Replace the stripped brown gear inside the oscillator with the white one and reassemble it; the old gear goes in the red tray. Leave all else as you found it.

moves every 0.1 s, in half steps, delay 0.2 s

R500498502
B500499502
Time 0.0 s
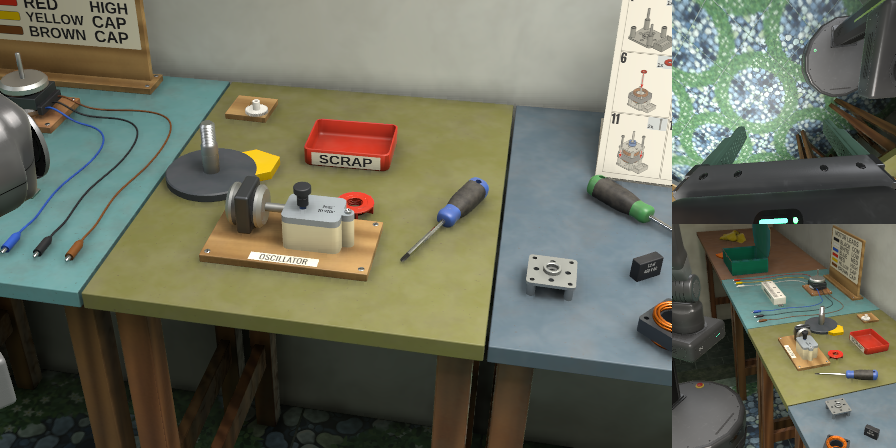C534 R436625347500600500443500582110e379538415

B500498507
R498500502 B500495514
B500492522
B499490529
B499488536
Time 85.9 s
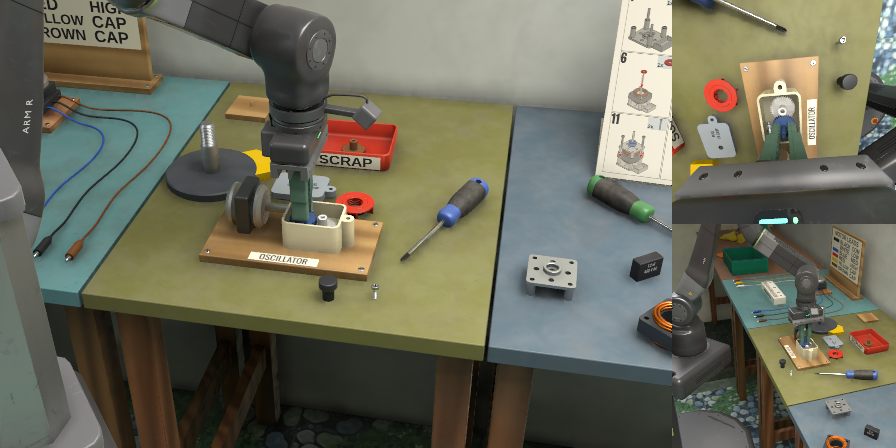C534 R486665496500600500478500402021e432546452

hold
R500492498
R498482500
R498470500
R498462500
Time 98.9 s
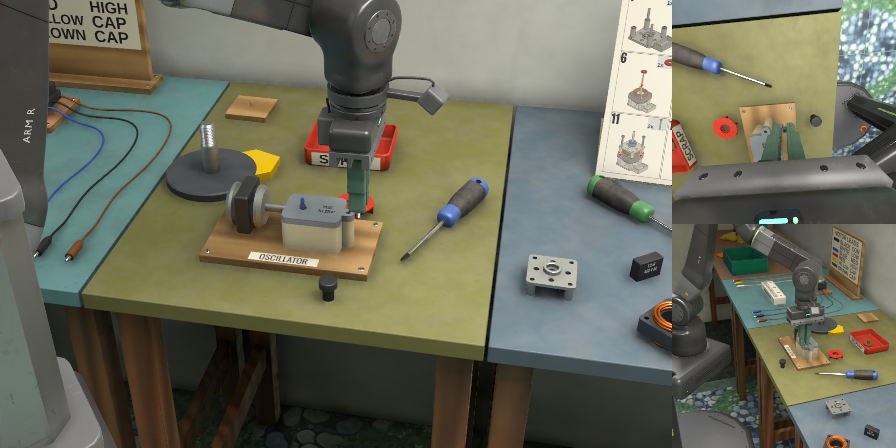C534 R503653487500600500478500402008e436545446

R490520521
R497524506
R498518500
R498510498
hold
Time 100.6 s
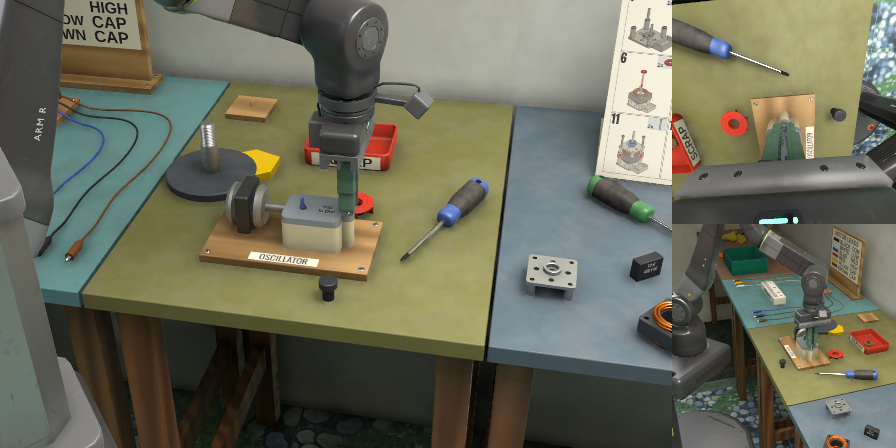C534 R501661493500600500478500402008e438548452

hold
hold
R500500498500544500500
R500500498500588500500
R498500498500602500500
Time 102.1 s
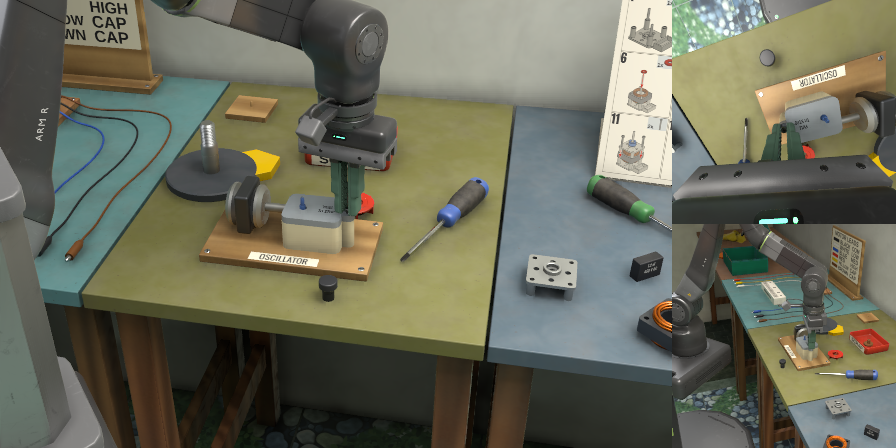C534 R501662493500600500419500558008e439548452

R498500500500604500500
R498500500500604500500
R498500500500604500500
R498500500500604500500
R498500500500604500500
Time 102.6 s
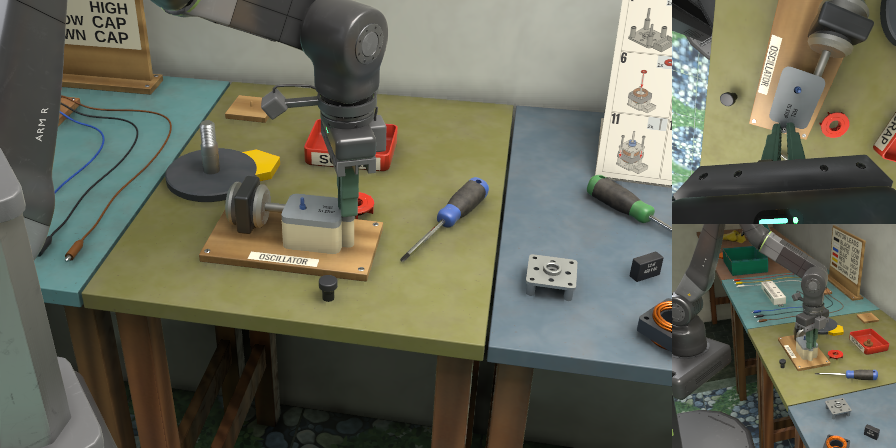C534 R501662493500600500502500600008e439548452

R498500500500604500500
R498500500500604500500
R498500500500604500500
R498500500500604500500
R500500500500604500500
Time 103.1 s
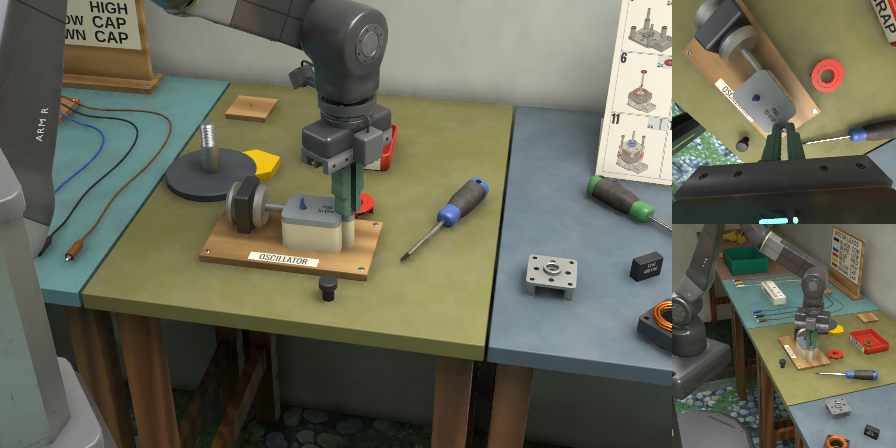C534 R501662493500600500584500554008e439548452

R500500500500602500500
R500500500500602500500
R500500500500596500500
R500500500500562500500
hold
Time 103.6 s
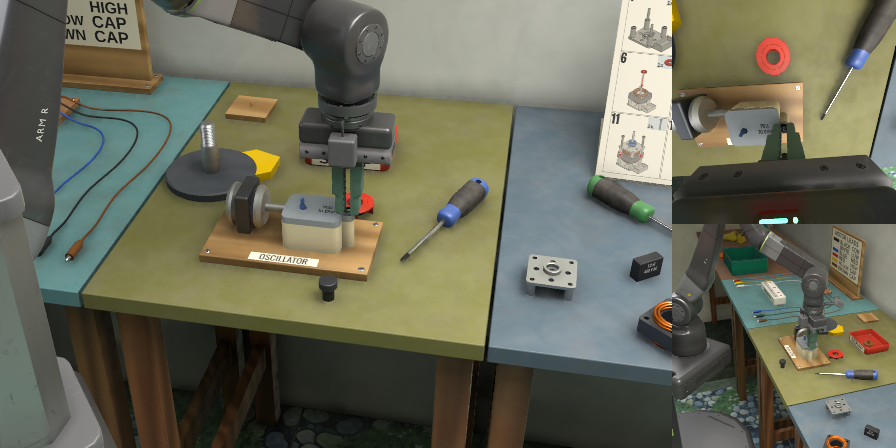C534 R501662493500600500593500462008e439548452

hold
hold
R498500500500500500510
R500500500500500500508
hold
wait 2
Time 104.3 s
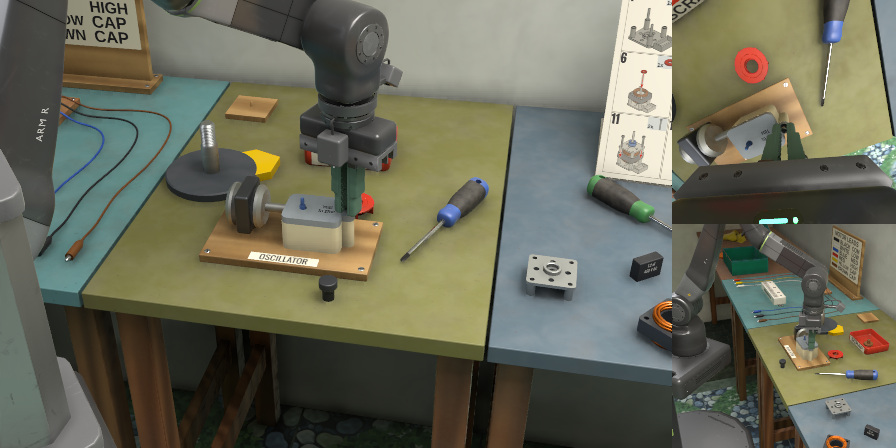C534 R501662493500600500584500446008e439548452

hold
R498498498500474500500
R498498498500430500500
R498498498500400500500
R498498498500390500500
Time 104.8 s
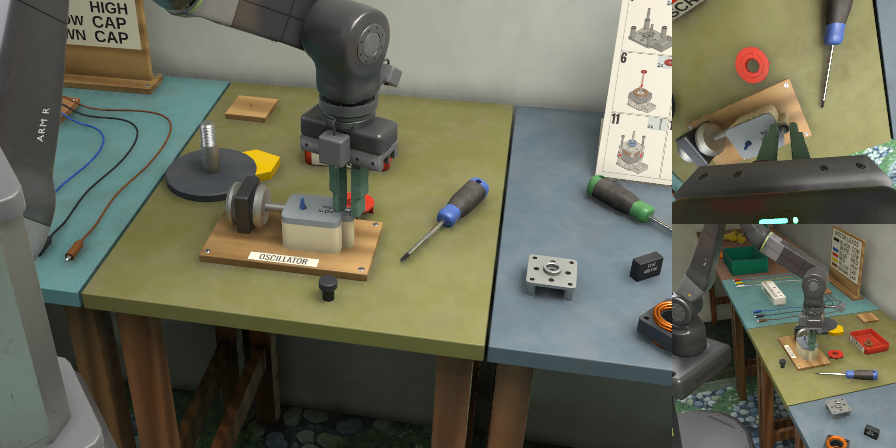C534 R501662493500600500591500459016e439548452

R498498498500388500500
R498500500500388500500
R498500500500388500500
R498498500500388500500
R498498498500388500500
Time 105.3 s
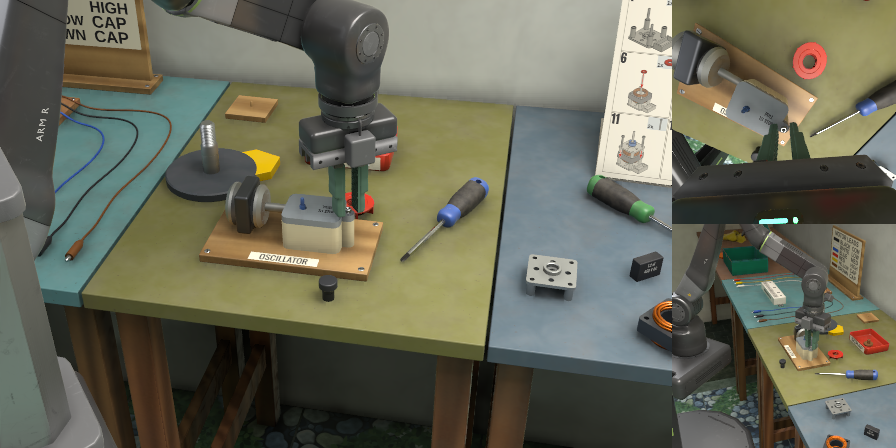C534 R501662493500600500582500557016e439548452

R498498498500388500500
R498500498500388500500
R498500500500388500500
R498498500500388500500
R500498500500388500500
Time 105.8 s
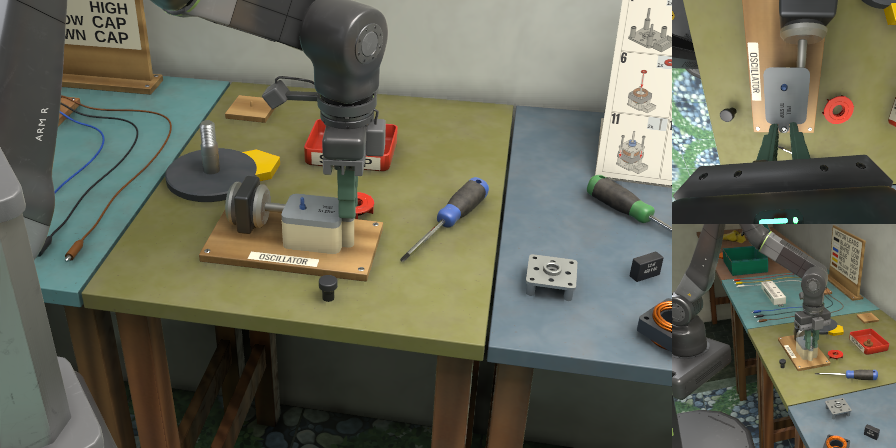C534 R501662493500600500491500600016e439548452

R500498498500388500500
R498500498500390500500
R498498498500390500500
R498498500500388500500
R498498500500388500500
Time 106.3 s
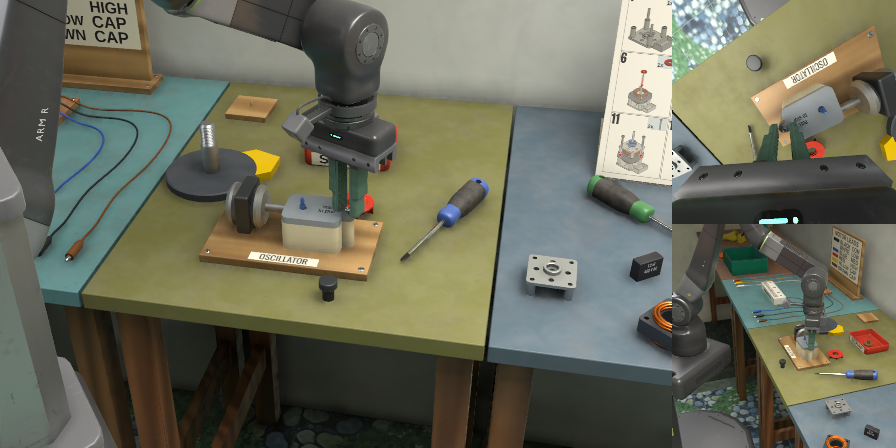C534 R501662493500600500410500543016e439548452

R498500500500388500500
R498500498500388498500
R500498498500388498500
R498498500500388500500
R498498500500388500500
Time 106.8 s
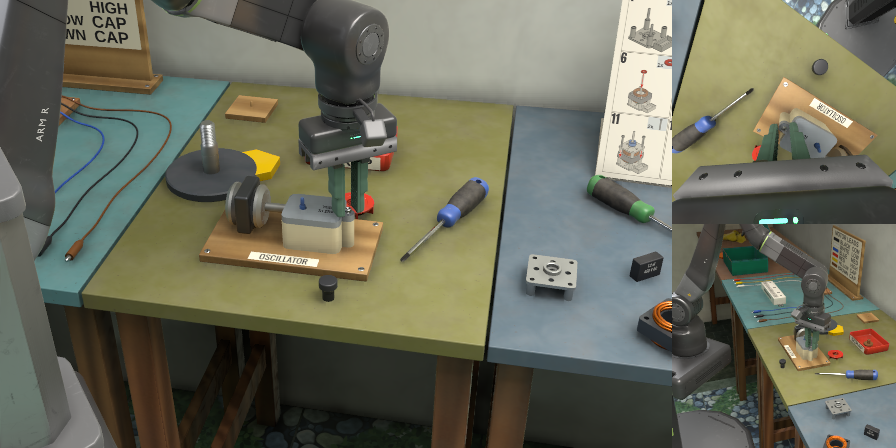C534 R501662493500600500412500452016e439548452

R498500498500388500500
R498498498500388500500
R500498500500388500500
R500498500500388500500
R498500498500414500500
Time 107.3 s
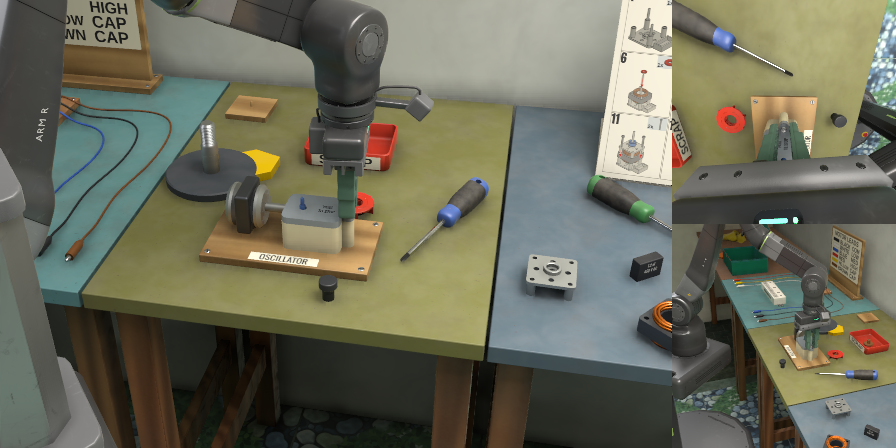C534 R501662493500600500509500400016e439548452

R498500498500458500500
hold
hold
R498498500500502498484
hold
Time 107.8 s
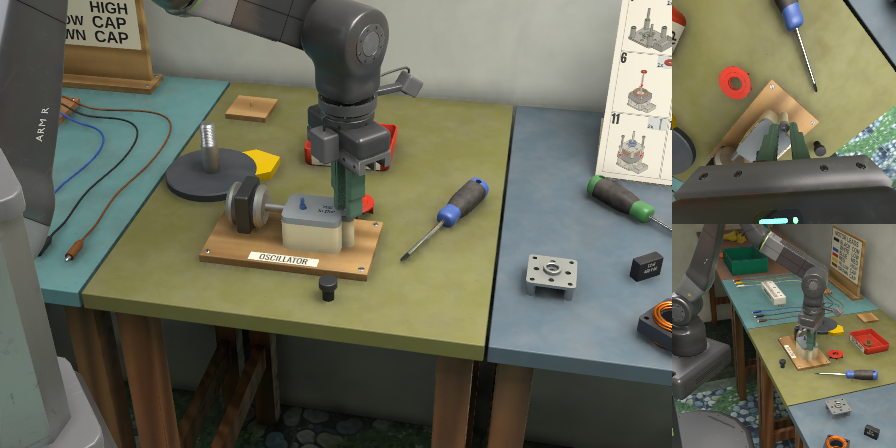C534 R501662493500600500556500417016e439548452

R498498500500500500500
hold
hold
hold
R498500498500524500500
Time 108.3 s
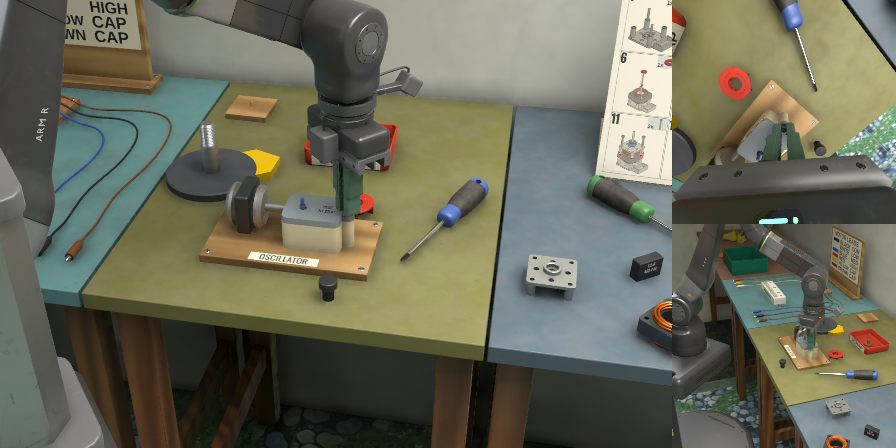C534 R501662493500600500555500417007e439548452

R498500498500570500500
R498500498500602500500
R498500500500610500500
R498500500500610500500
R498500500500612500500
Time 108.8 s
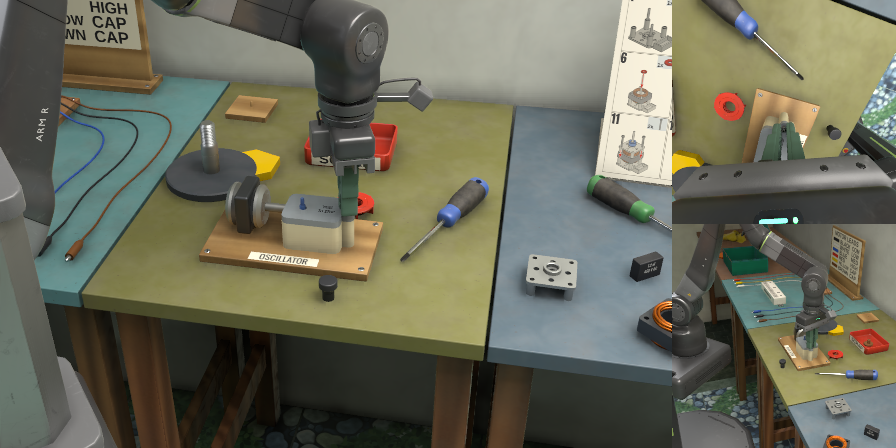C534 R501662493500600500493500400007e439548452

R498498500500612498500
R498498498500612498500
R498498498500612500500
R498498498500612500500
R498498500500612500500
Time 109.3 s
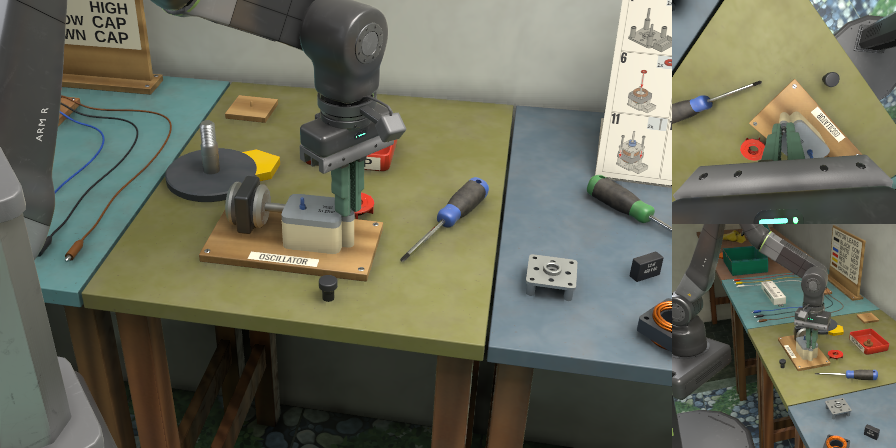C534 R501662493500600500410500456007e439548452

R498498500500612500500
R498498500500612500500
R498498500500612500500
R498498498500612500500
R498498498500610500500
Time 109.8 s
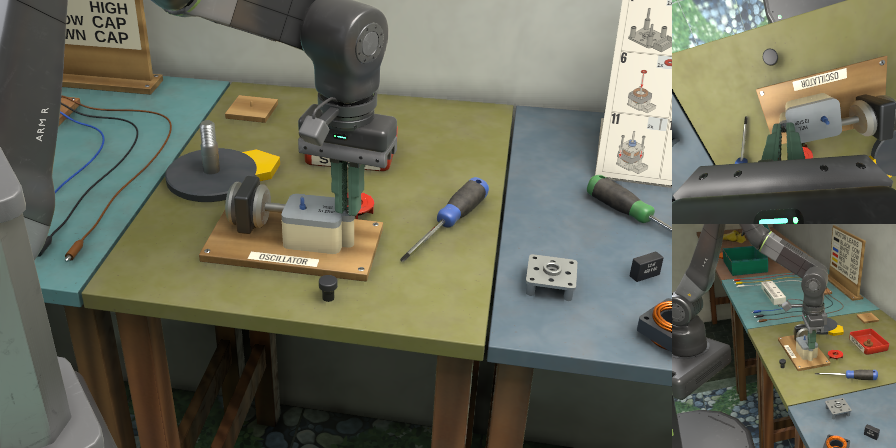C534 R501662493500600500417500556007e439548452

R498498498500612500500
R498498500500612500500
R498498500500612498500
R498498500500612498500
R498498498500612500500
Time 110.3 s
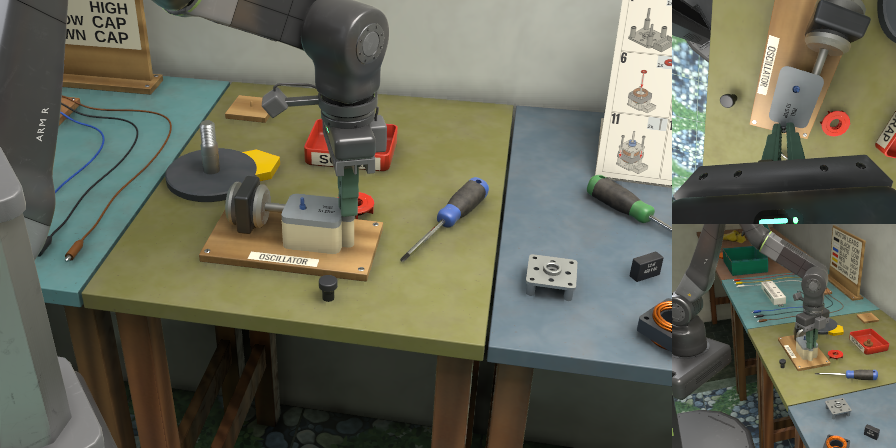C534 R501662493500600500507500600007e439548452

R498498498500612500500
R498498498500612500500
R498498500500612500500
R498496500500612500500
R498496500500610500500
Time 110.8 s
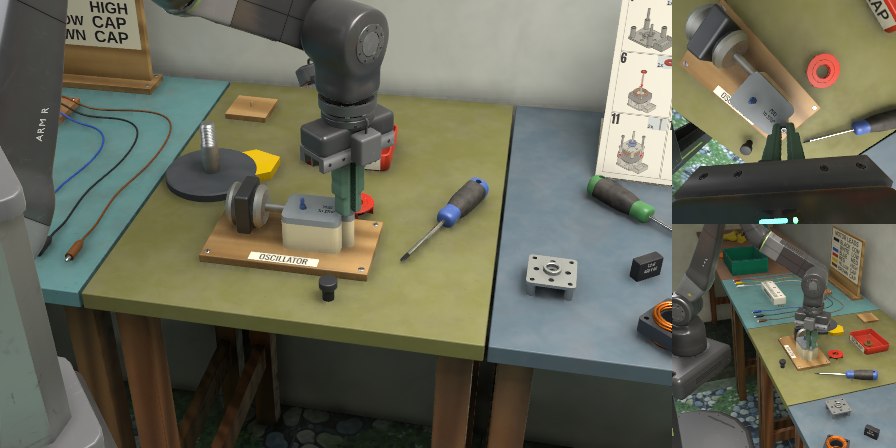C534 R501662493500600500590500544007e439548452

R498496500500610500500
R498496500500612500500
R498496498500588500500
R498496498500542500500
hold
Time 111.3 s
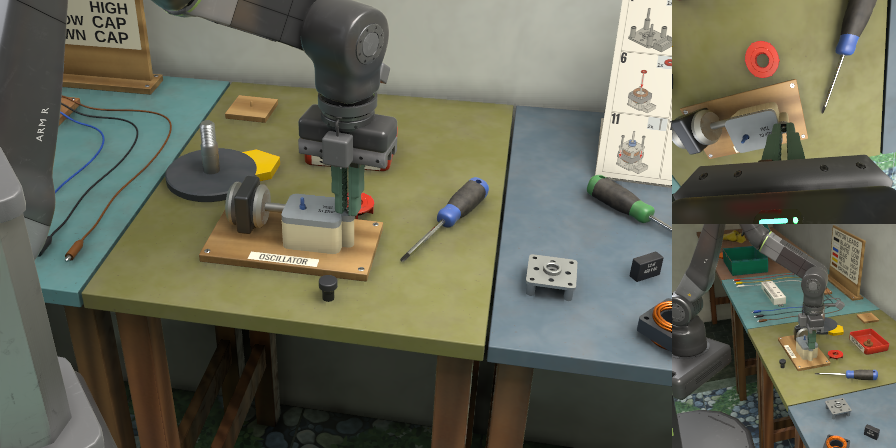C534 R501662493500600500589500455007e439548452

hold
R498496500500500500510
R498496500500500500509
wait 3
R500500498
R500500498500494500500
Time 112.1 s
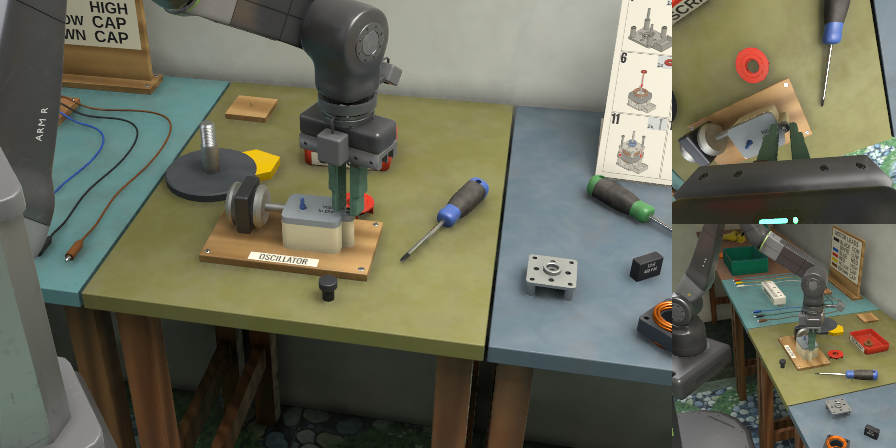C534 R501661493500600500584500446016e438548452

R498500498500454500500
R498500500500412498500
R498498500500392498500
R498498498500388500500
R498500498500388500500
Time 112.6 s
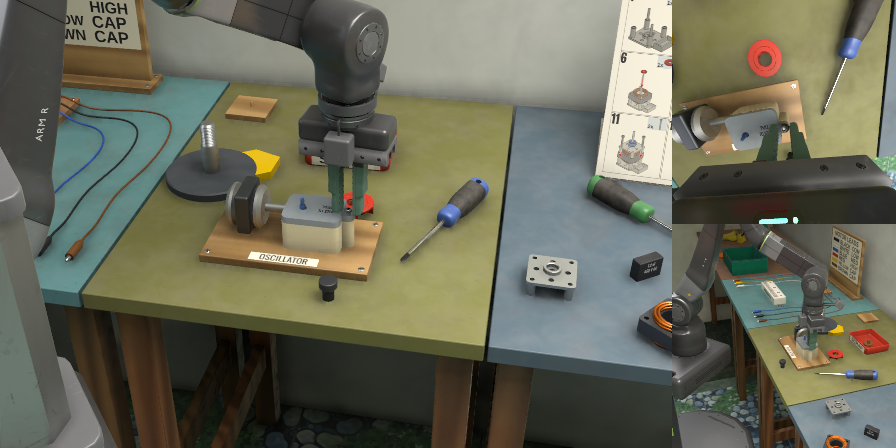C534 R501662493501600500599499487016e438548452

R500500500500388500500
R498498500500388500500
R498498498500388500500
R498500498500388500500
R500500500498388500500
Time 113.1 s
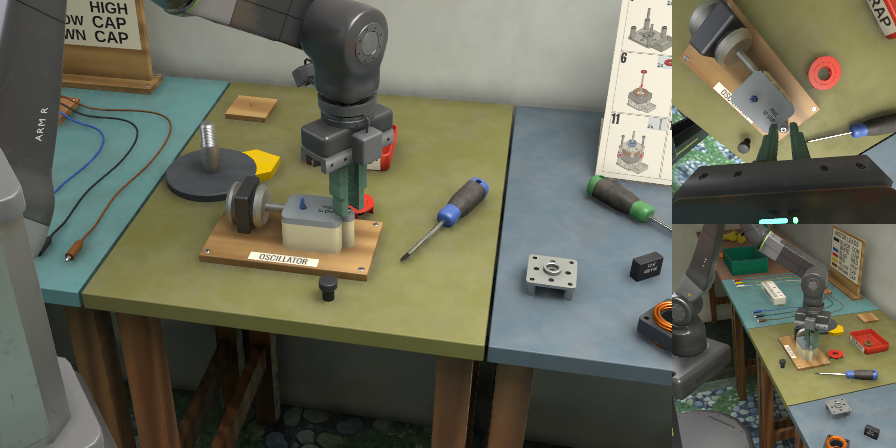C534 R501662493500600500560500580016e438548452

R500498500498390500500
R498498498500390500500
R498498498500388500500
R498500500500388500500
R498500500500388500500
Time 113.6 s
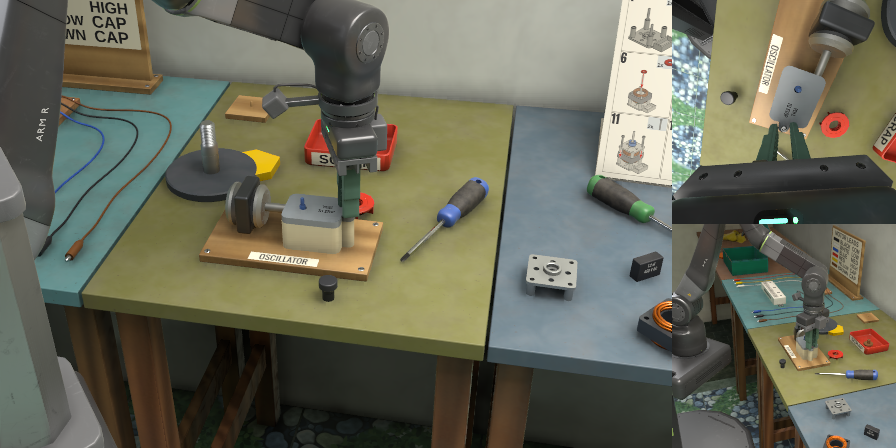C534 R501662493500600500462500592016e438548452

R498500498500388500500
R498498498500388500500
R498498500500388500500
R500498500500388500500
R500500500500388500500
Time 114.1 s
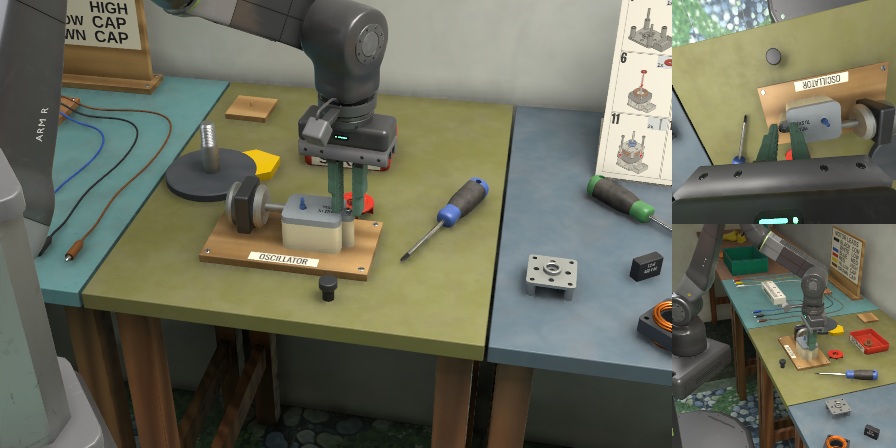C534 R501662493500600500401500512016e439548452

R498500498500388500500
R498500498500388500500
R498498500500388498500
R498498500500390500500
R498498498500390500500
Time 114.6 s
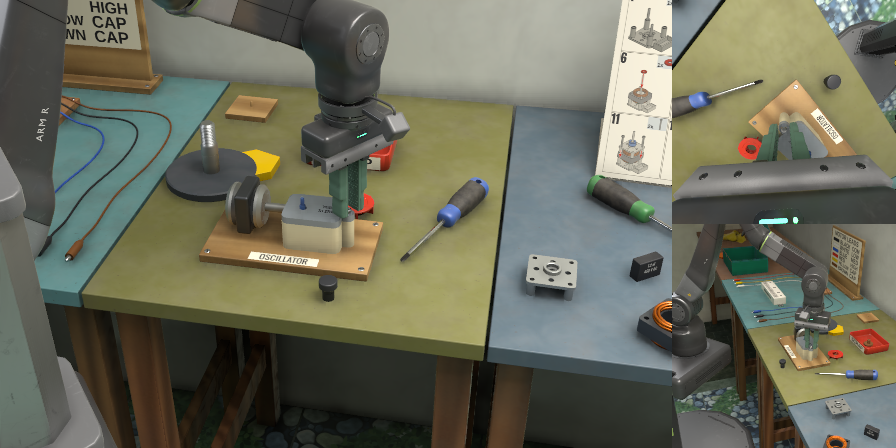C534 R501662493500600500440500420016e439548452

R500500498500388500500
R498500500500388500500
R498500500500396500500
R498498498500434500500
R498498498500476500500
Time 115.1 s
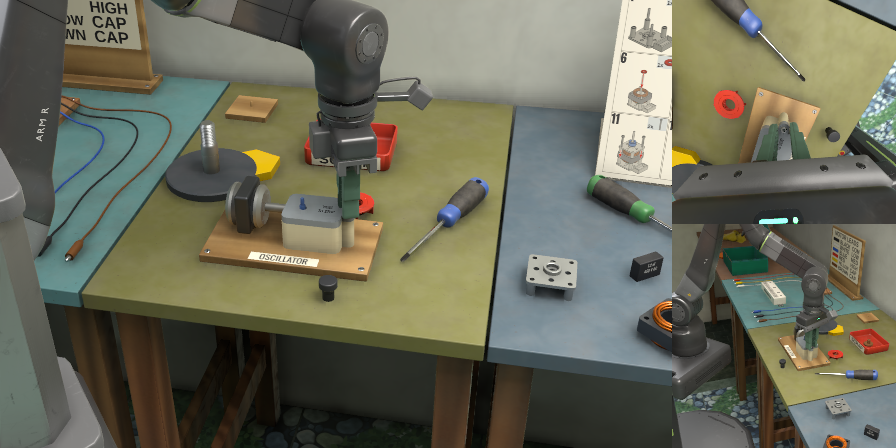C534 R501662493500600500538500408016e439548452

hold
R500500500502500500484
hold
R498498498
hold
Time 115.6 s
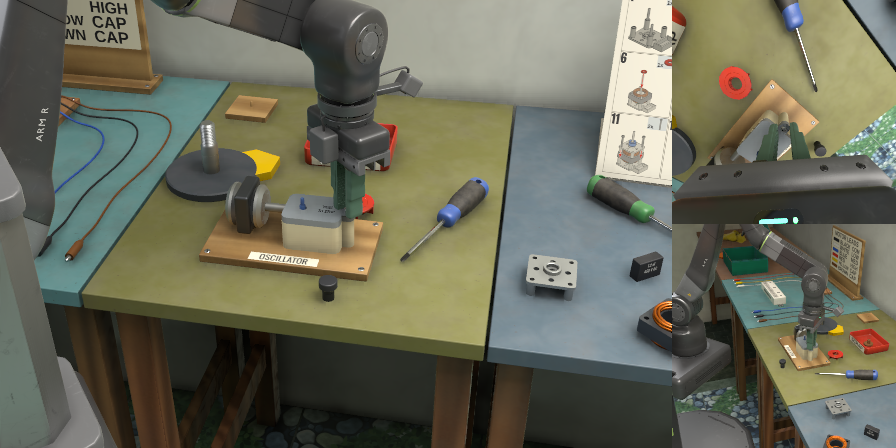C534 R501662493500600500556500417016e439548452

hold
hold
R500500500500508500500
R500500500500548500500
R500500500500588500500
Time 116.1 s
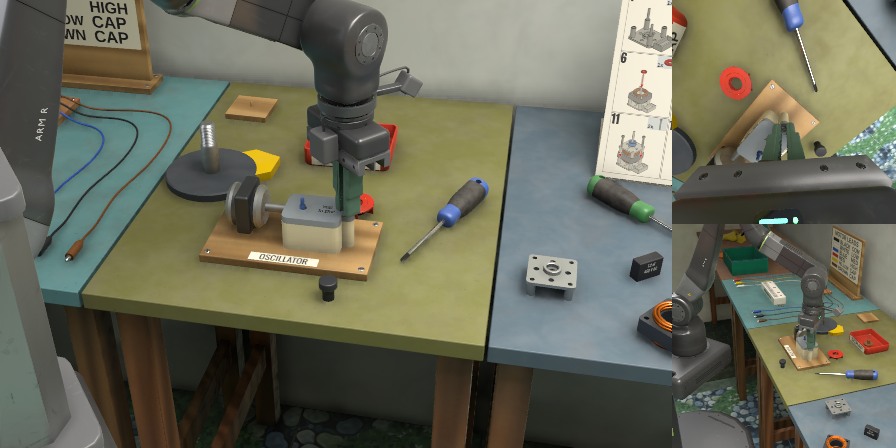C534 R501662493500600500555500417007e439548452

R498500500500608500500
R498500500500612500500
R500500500500612500500
R500500498500612500500
R500500498500612500500
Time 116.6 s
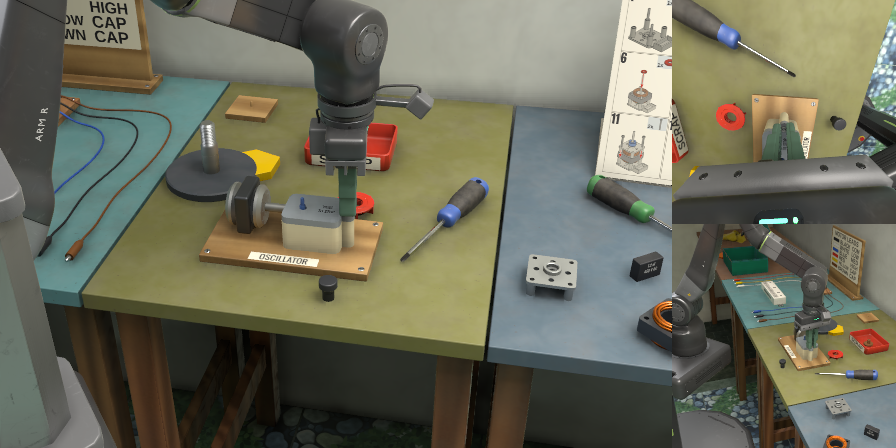C534 R501662493500600500473500404007e439548452

R500500498500612500500
R498500498500612500500
R498500498500610500500
R498500498500610500500
R498500498500612500500
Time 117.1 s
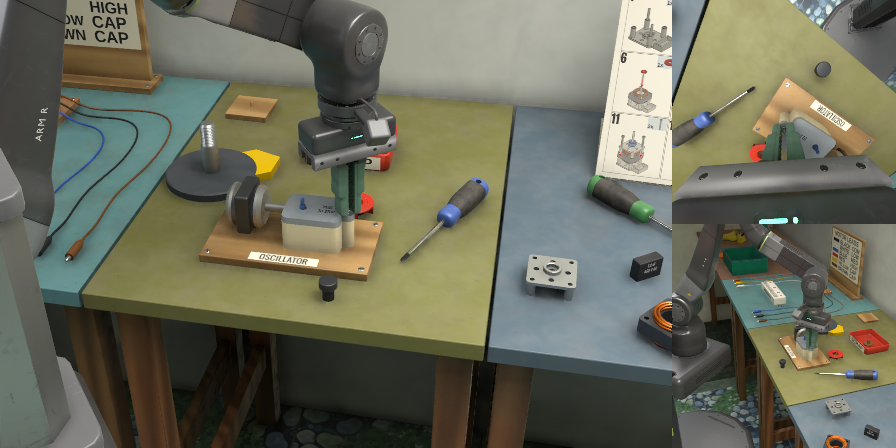C534 R501662493500600500403500476007e438548452

R498500498500612500500
R498500498500612500500
R498500498500612500500
R498500498500612500500
R498500498500612500500
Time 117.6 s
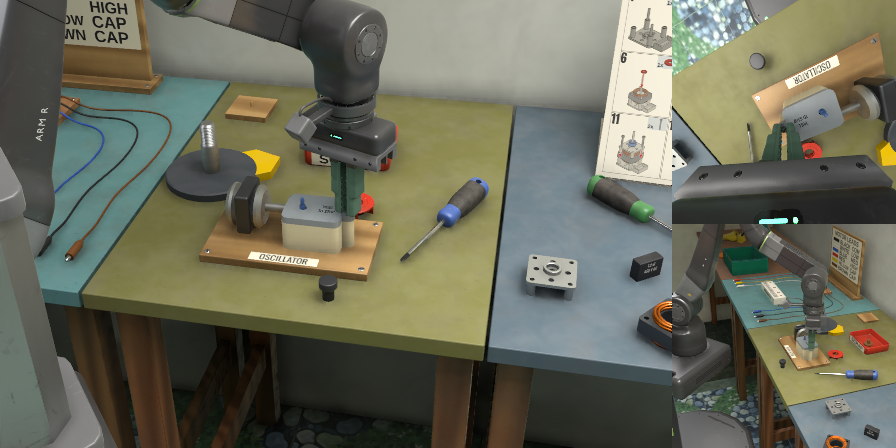C534 R501662493500600500430500572007e438548452

R498500498500612500500
R498500500500612500500
R498500500500612500500
R498500500500612500500
R498500498502612500500
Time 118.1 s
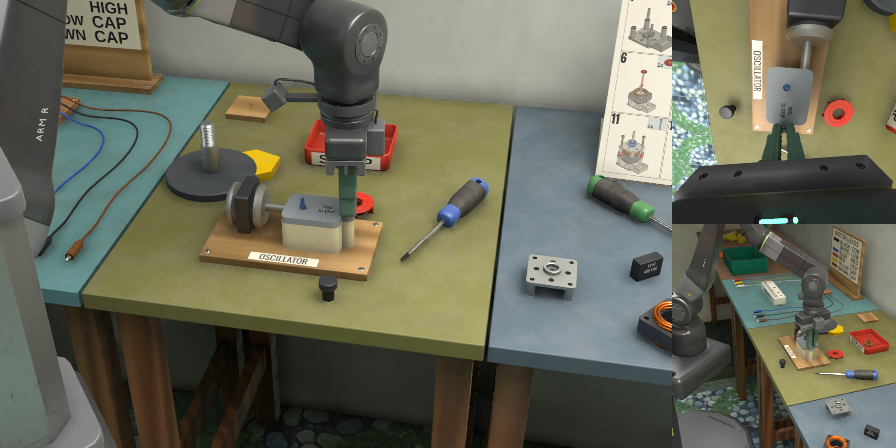C534 R501662493500600500527500596007e439548452

R498500498502612500500
R498500498500612500500
R498500500500612500500
R498500500500612500500
R498500500500612500500
